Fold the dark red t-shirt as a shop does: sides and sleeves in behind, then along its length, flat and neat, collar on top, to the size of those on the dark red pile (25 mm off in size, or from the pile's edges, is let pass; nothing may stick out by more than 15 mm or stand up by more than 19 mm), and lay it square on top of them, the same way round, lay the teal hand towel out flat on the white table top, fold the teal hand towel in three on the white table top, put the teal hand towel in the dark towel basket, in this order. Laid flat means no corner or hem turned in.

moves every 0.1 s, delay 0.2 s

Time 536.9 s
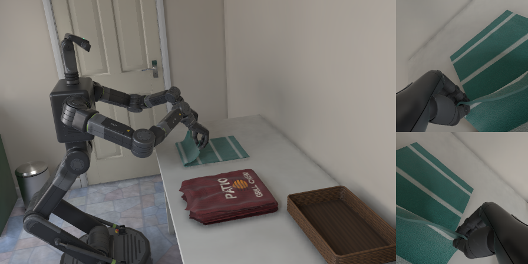C523 R490699670488599498597513519000t516538625i521550626m503545625r488547622l473549609e430659598 L477699732488599498403487481000t516459624i522448626m502454625r488453621l472451610e394669772

R510508502499500507500 L510508502499500507500
R509509501499500506500 L510509502499500506500
R510509501499500506500 L509509501499500506500
R510509501499500506500 L509509501499500506500
R509510502499500505500 L509510501499500506500
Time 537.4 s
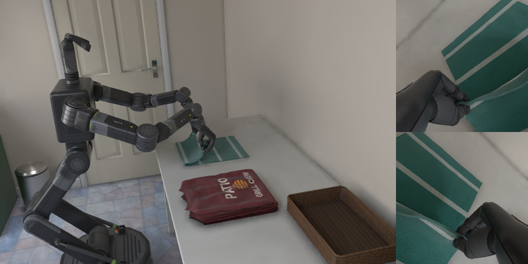C523 R495704671471596495594529518000t516538625i522551626m503545625r488547622l473549609e433657610 L483704733471596494406471482000t516459624i522448626m502454625r488453621l472451610e402664763

R509511501499500505500 L509510501499500505500
R508510501499500505500 L508509502500500505500
R507507501499500504500 L507508502500500504500
R505505501499500503500 L505506500500500503500
R503504500499500502500 L503503500500500502500
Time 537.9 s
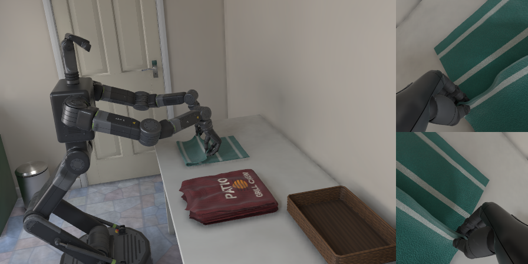C523 R500710672463592493591538518000t516538625i522551626m503545625r488547622l473549609e434655619 L487709734462592493409462482000t516458624i522448626m502454625r488453621l472451610e407661757

L501501500
L499500500
hold
hold
hold
hold
